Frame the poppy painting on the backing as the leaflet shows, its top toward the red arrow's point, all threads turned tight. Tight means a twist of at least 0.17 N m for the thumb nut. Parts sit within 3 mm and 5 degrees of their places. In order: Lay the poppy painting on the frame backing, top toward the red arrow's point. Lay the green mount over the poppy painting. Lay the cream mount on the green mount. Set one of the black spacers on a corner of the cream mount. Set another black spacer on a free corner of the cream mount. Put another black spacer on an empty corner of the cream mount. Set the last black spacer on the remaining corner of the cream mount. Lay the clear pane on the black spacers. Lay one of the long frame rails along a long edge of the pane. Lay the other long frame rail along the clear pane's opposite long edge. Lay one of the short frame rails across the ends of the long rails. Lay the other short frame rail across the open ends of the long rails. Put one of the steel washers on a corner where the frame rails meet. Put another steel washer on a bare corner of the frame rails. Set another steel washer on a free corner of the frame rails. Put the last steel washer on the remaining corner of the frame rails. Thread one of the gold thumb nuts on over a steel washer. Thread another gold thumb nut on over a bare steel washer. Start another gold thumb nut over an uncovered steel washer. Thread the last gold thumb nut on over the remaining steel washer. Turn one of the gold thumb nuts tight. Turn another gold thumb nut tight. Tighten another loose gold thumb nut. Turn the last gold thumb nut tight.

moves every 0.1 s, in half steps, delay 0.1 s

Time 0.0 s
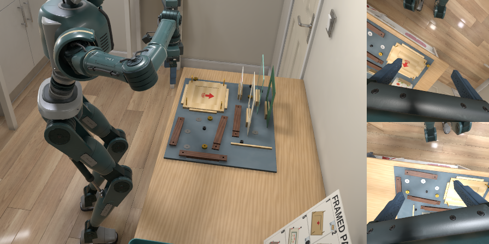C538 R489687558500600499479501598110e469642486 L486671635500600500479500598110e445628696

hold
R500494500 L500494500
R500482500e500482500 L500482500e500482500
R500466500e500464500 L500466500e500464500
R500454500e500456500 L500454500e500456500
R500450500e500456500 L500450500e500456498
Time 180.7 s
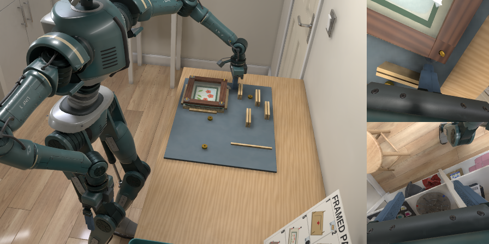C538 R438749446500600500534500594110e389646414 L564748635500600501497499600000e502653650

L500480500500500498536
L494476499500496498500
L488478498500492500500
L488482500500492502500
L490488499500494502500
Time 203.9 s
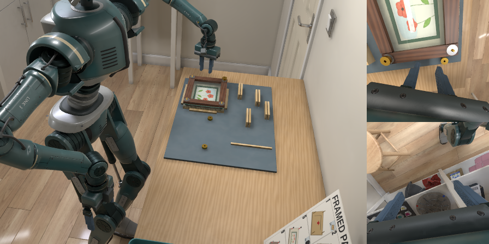C538 R438749446500600500534500594110e389647414 L528732647500600501409500541035e468641671

L456516520500422500500e465494508
L466528514500442502500e483498506
L483532508500468500500e502502500
L496530502e514502498
L500524500e516502498
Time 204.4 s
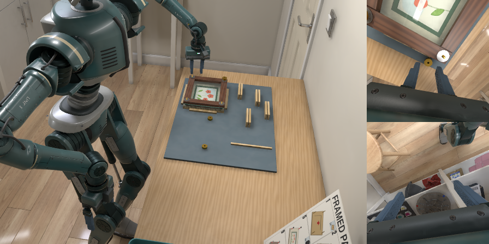C538 R438749446500600500534500594110e389646414 L519738651500600501401500487035e460641673

L500514500e512502498
L500506500e506500499
Le502500500
hold
hold
L500512500
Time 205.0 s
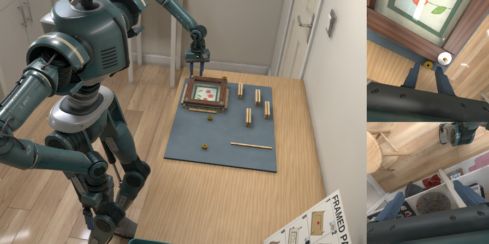C538 R438749446500600500534500594110e389646414 L519741651500600501401500488035e463641672

L498526500
L498528500
L498520502
L500514502
L500508498498500500465
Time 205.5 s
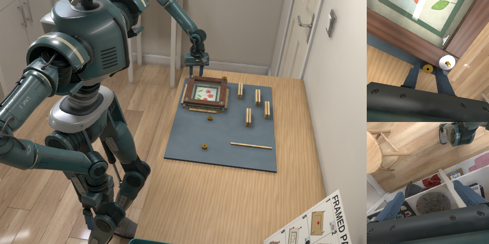C538 R438749446500600500534500594110e389646414 L518746651500600501401500488035e466641672

L500504498
hold
hold
L500498502
L500482500
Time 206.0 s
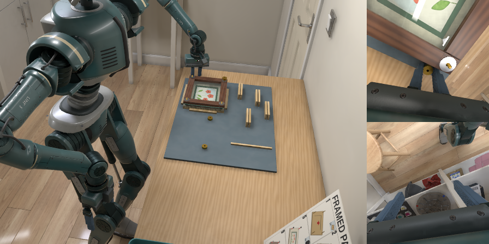C538 R438749446500600500534500594110e389646414 L518747651500600500401500488020e467642671

L500466500500496500500
L500456498500484500500
L498458496500472500500e469498508
L497464494500462500500e475502507
L497470494500452502500e484500502
